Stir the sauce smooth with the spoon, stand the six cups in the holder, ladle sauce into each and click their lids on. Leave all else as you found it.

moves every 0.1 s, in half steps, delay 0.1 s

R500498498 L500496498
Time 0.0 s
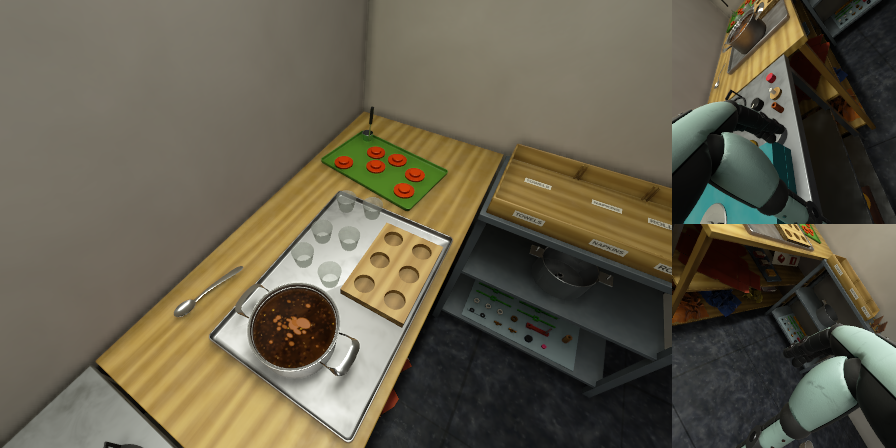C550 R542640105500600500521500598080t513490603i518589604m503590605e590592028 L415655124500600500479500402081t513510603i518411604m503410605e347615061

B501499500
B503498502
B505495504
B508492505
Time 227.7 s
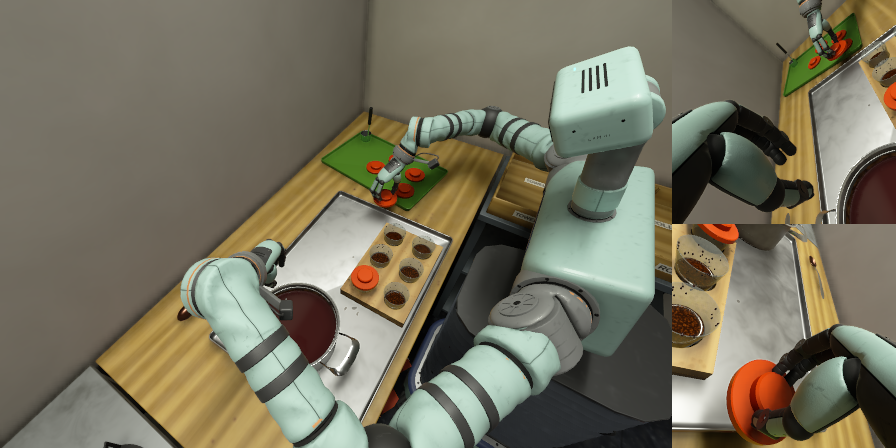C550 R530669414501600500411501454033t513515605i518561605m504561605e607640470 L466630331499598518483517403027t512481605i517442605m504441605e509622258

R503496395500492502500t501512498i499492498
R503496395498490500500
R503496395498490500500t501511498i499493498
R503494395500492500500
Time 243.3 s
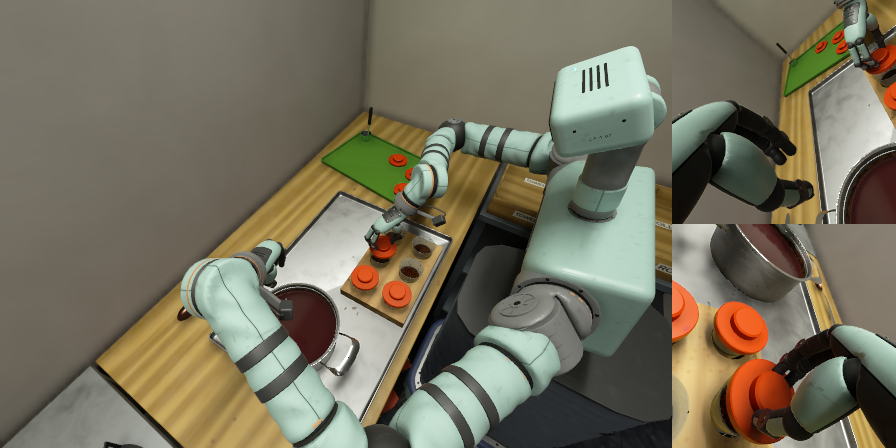C550 R524669377500600500404500471033t513515604i518561605m503561606e578637450 L466630331499598518483517403027t512481605i517442605m504441605e509622258

R498514500t501513498i500494499m501495498
R500522500t501514498m501494498
R502524500t501512498
R502522500t500511498i499495499m500495499
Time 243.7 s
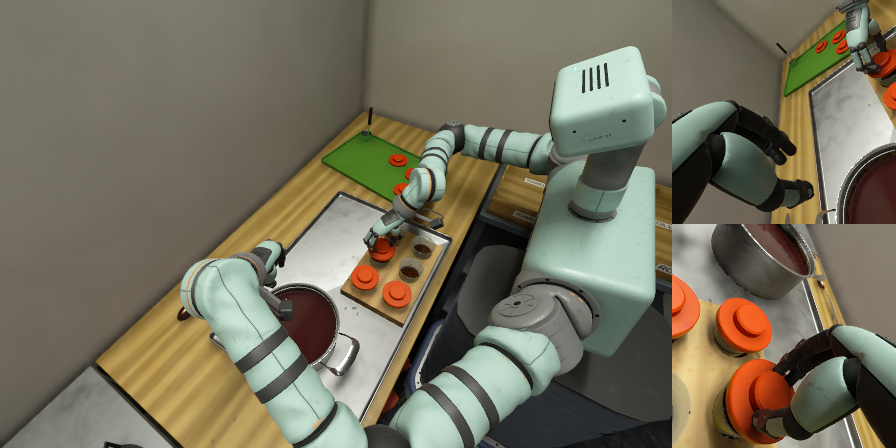C550 R523673377500600500404500471033t513515605i518561605m503561605e579641450 L466630331499598518483517403027t512481605i517442605m504441605e509622258

R502522500
R502520500i499494499
R504520501
R504524501t501516497i500491498m501494499
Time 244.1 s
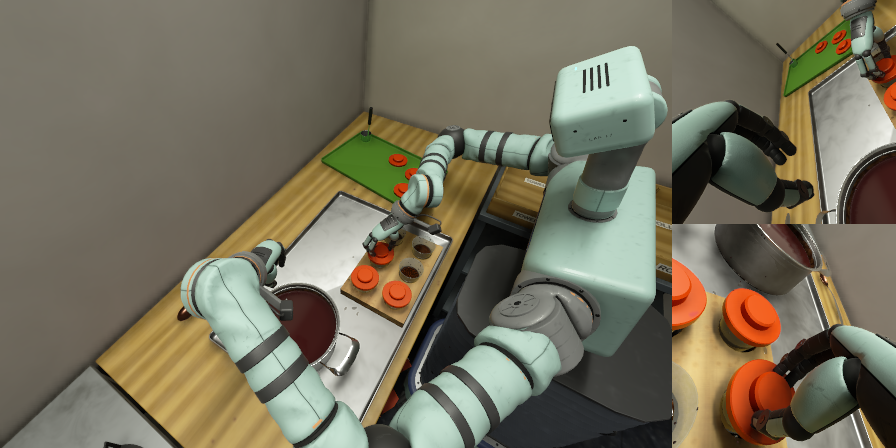C550 R523676377500600500404500471034t512514604i518561605m503560605e579643450 L467630331499598518483517403027t512481605i517442605m504441605e509622258

Rt502519496i500489497m501493498
R502518502t502521495i500488497
R502510500t502522495i500487497m500492498
R504496501
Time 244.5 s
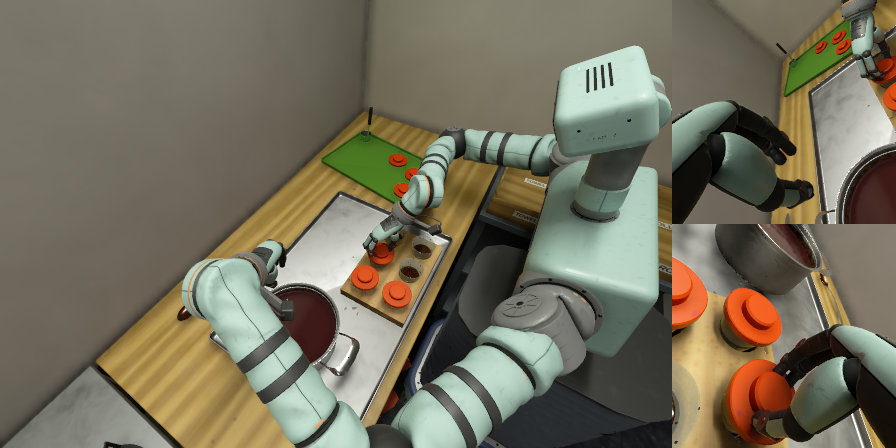C550 R523676377500600500404500471033t513514604i518560605m503560605e579643450 L466630331499598518483517403027t512481605i517442605m504441605e509622258

R504478501
R504466501
R504466501t501514498i499492499m501495499
R504478501t501513498i499493499
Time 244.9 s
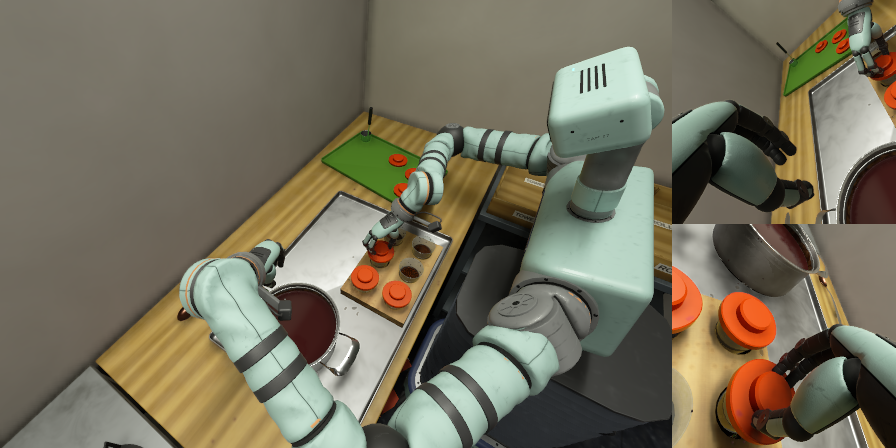C550 R523672377500600500404500471033t513515604i518560605m503560605e578639450 L466630331499598518483517403027t512481605i517442605m504441605e509622258

hold
R502496500t501512498i499493498
hold
hold
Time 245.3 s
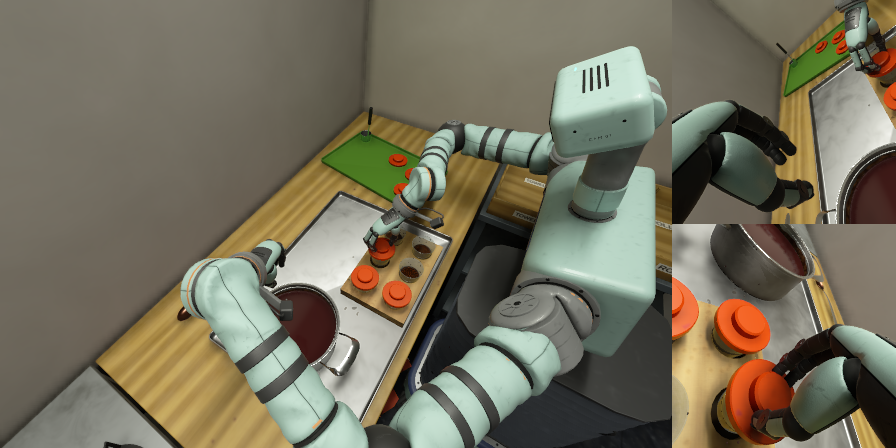C550 R523671377500600500404500471033t513514604i518561605m503560605e578638450 L466630331499598518483517403027t512481605i517442605m504441605e509622258

hold
Rt501514497i500492498
Rt501515497i500491498m500494498
Rt501516497
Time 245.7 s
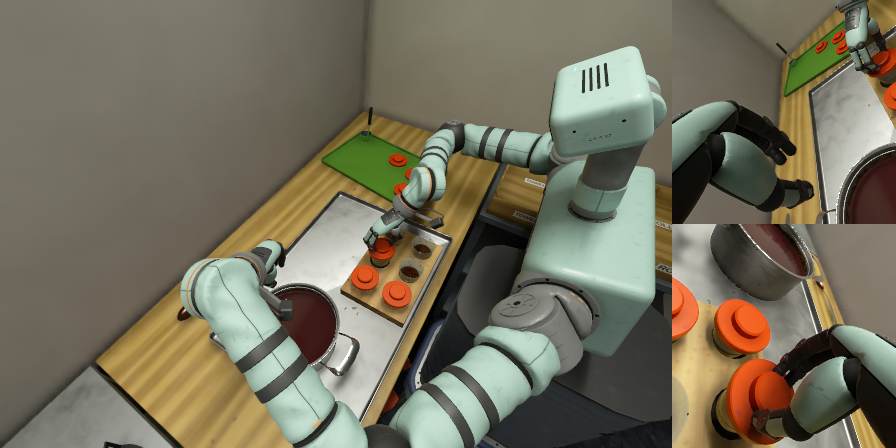C550 R523671377500600500404500471033t513514604i518561605m503560605e578638450 L466630331499598518483517403027t512481605i517442605m504441605e509622258

R504504501t501517497i499490498m500493498
R504514501
R504520501t501518497e505528497
R504522501t501516497
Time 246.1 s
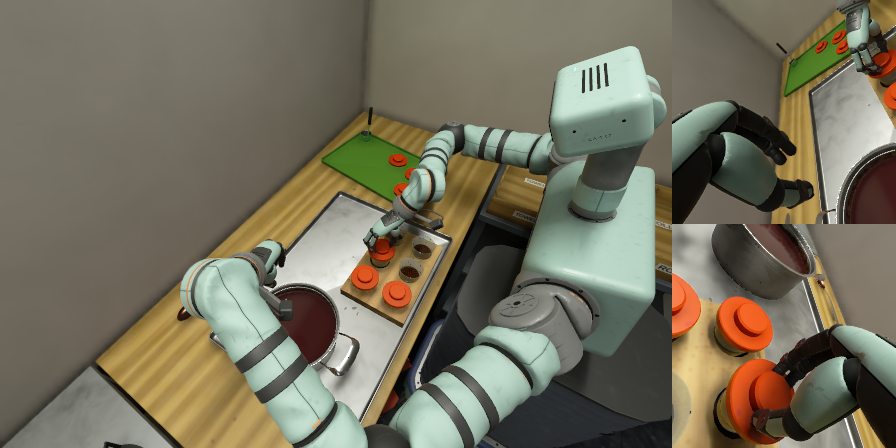C550 R523673377500600500404500471033t513515604i518561605m503560605e579641450 L466630331499598518483517403027t512481605i517442605m504441605e509622258

R502516500t500508499i500495499m500497499
R502502500t500499500i501500500m501500500
R504494499i500501500m500501500
Rt500499500i500502500m500502500
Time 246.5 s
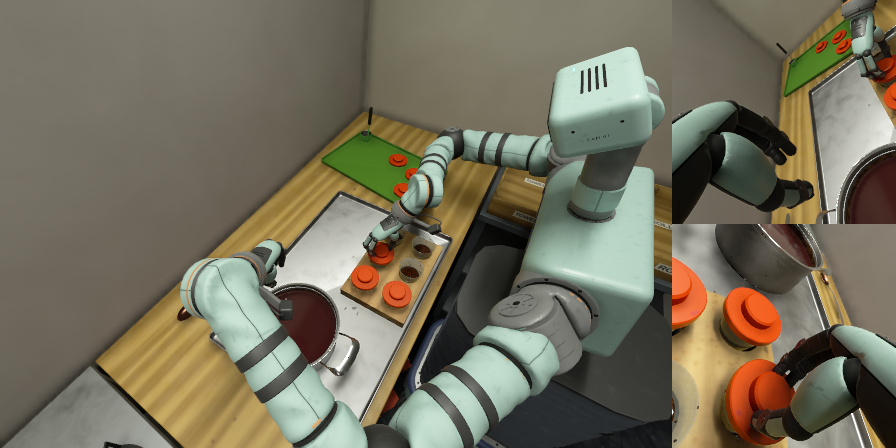C550 R523676377500600500404500471035t513513605i518561605m503561605e579643450 L466630331499598518483517403027t512481605i517442605m504441605e509622258

R502496500t500499500i499502500m500503500
Rt500497500i500503500m500504500
Rt500492500i500509500m500510500
Ri500510500m500510500
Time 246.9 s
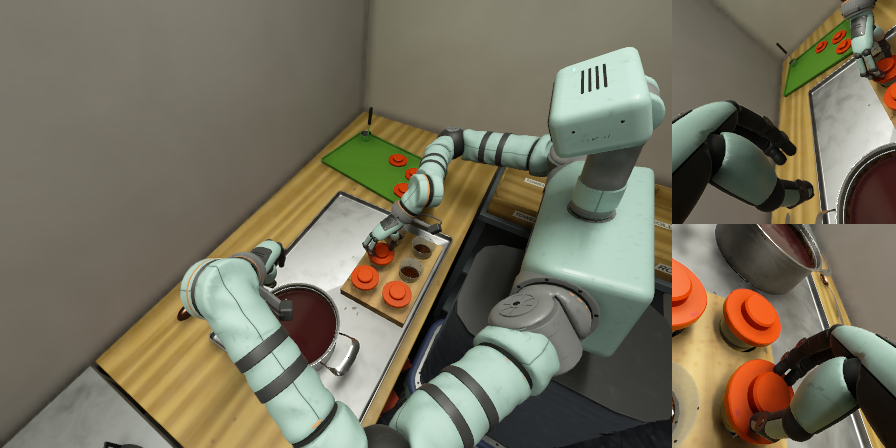C550 R523676377500600500404500471041t513511605i518564605m503565605e579643450 L466630331499598518483517403027t512481605i517442605m504441605e509622258

Rt500495500
hold
hold
hold
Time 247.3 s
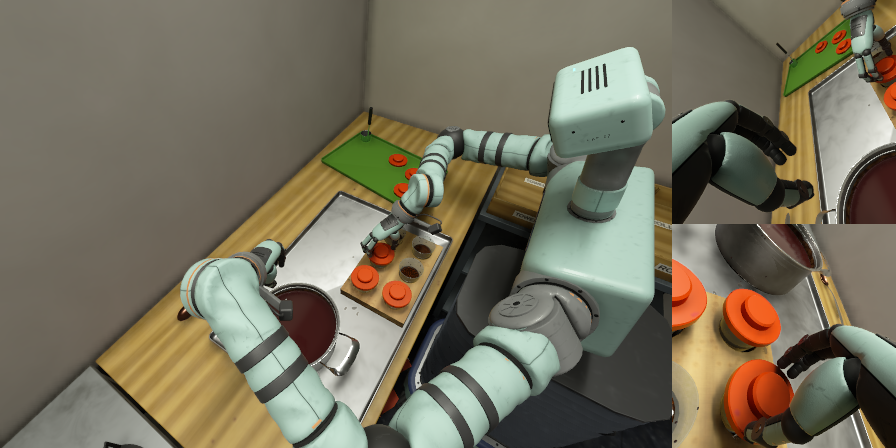C550 R523676377500600500404500471056t513505605i518573605m503574605e579643450 L466630331499598518483517403027t512481605i517442605m504441605e509622258

hold
hold
R504484503
R505472507
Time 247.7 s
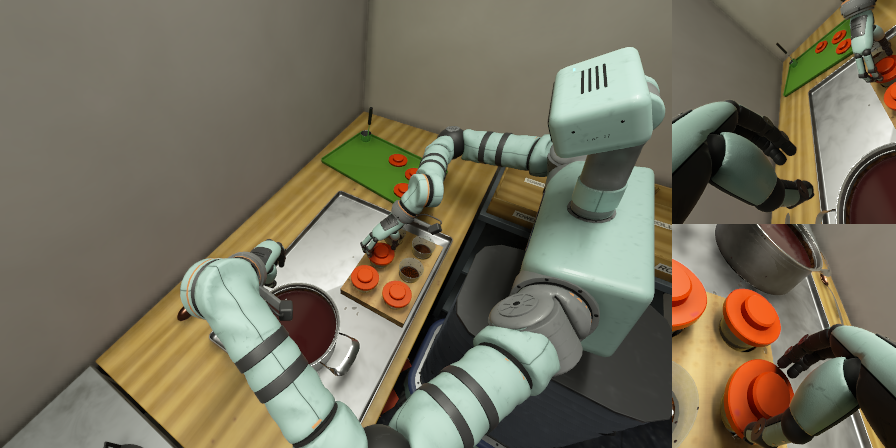C550 R523675377500600500404500471056t513505605i518573605m503574605e579642450 L466630331499598518483517403027t512481605i517442605m504441605e509622258

R511466530500498500500
R519466558500494500500
R525478579500492500500
R529492594500492500500
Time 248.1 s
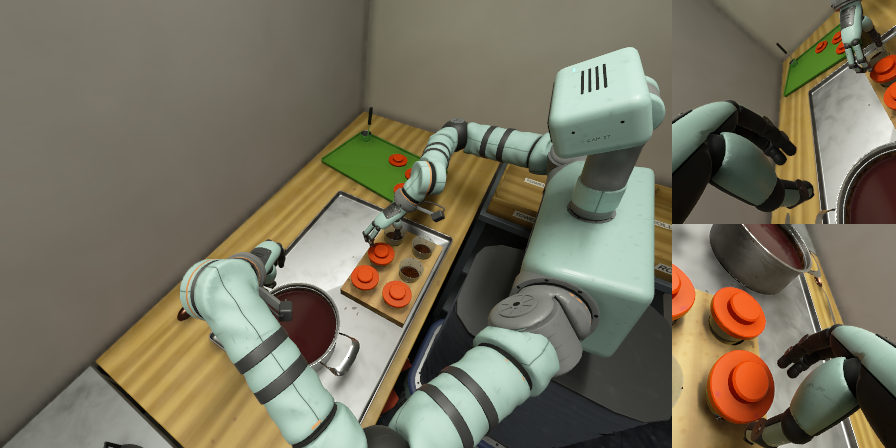C550 R526669386500600500405500468056t513505605i518573605m503574605e587638459 L466630331499598518483517403027t512481605i517442605m504441605e509622258

R530498600500492500500
R530500598500490500500
R530500598500490500500
R530498598500492500500e587496535
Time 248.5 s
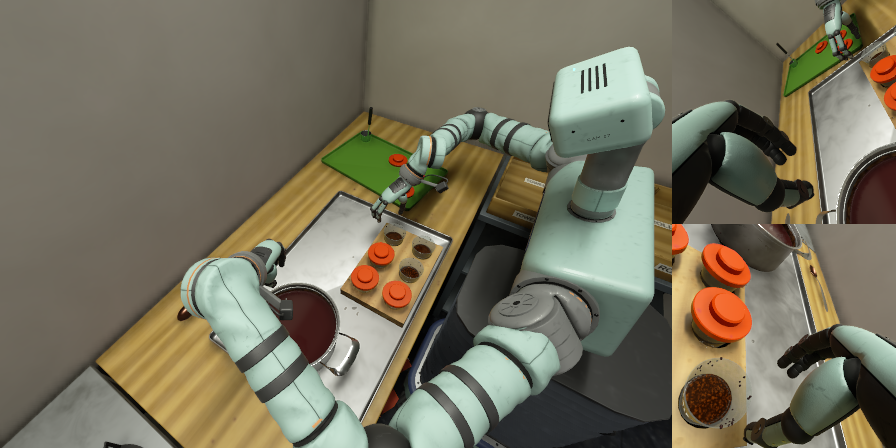C550 R532669408500600499408499462056t513505605i518573605m503574605e607638470 L466630331499598518483517403027t512481605i517442605m504441605e509622258

R530498600502492500500e583496526
R530500600502490500500e578494519
R530500598500490498500e572490516
R530500600500492498500
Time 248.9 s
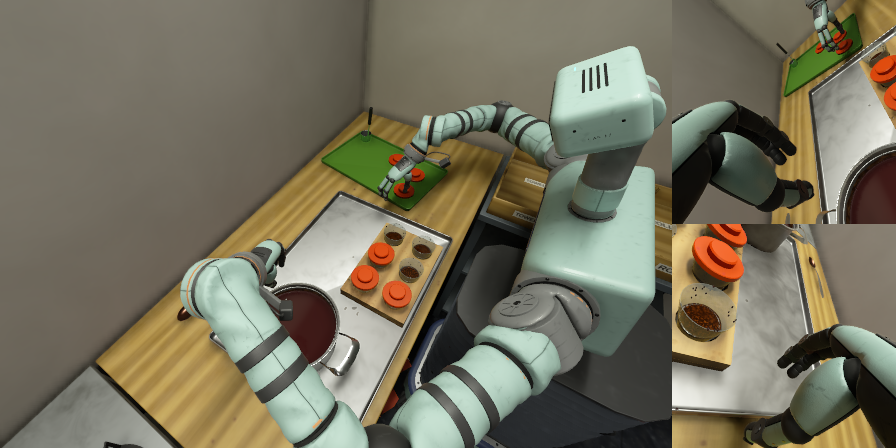C550 R538669430499600500410499455056t513505605i518573605m503574605e625636475 L466630331499598518483517403027t512481605i517442605m504441605e509622258

R528502600502494500500
R524504599
R522508599502502500500
R520512601500508500500
